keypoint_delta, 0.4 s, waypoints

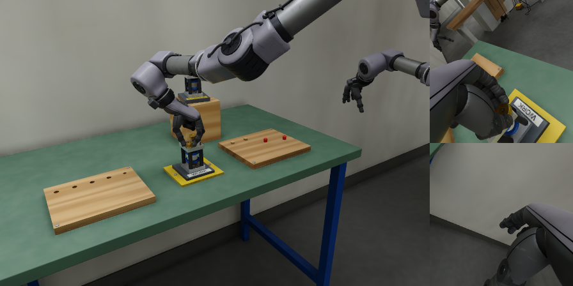R 570 420 1343, 20 97 10, -17 -7 98, 96, tips 15 -12 123, 26 105 124, 5 106 125, -16 106 122, -40 102 103. L -89 395 929, 0 100 0, -98 0 -19, 16, tips 15 -32 124, 22 -62 125, 5 -63 125, -12 -43 56, -28 -40 51. Base. Camera 1365, -1 40 92, 100 3 0

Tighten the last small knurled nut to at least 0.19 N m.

R500500500t500500500i500500500r500500500 L501500501512500500488500497t500501500i500499500m500499500r500501500l500500500 B500500500
